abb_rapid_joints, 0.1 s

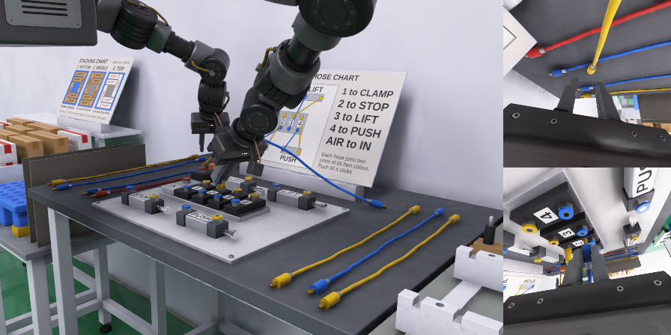R joints 66 55 -113 114 -19 -4 51, 393 -194 89, 9 65 -75, -99 16 1, 15. L joints 74 -12 -128 28 -67 -9 16, 668 163 65, 29 43 -86, -83 56 0, 30. Torso joints 883. Camera -284 -935 345, 70 67 -23, 69 -72 1
T_ROB_R: MoveAbsJ [66.4,55.5,-113.0,114.3,-19.3,-4.4,51.3], vmax, fine, tool0;
T_ROB_R: g_MoveTo 14.5;
T_ROB_L: MoveAbsJ [73.7,-12.2,-127.8,27.8,-67.1,-9.1,16.2], vmax, fine, tool0;
T_ROB_L: g_MoveTo 29.5;
Set_torso [883.5];

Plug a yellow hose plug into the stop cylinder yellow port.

T_ROB_R: MoveAbsJ [65.6,54.5,-112.8,113.4,-18.4,-4.6,50.3], vmax, fine, tool0;
T_ROB_R: g_MoveTo 0.2;
T_ROB_L: MoveAbsJ [73.7,-12.2,-127.8,27.8,-67.1,-9.2,16.3], vmax, fine, tool0;
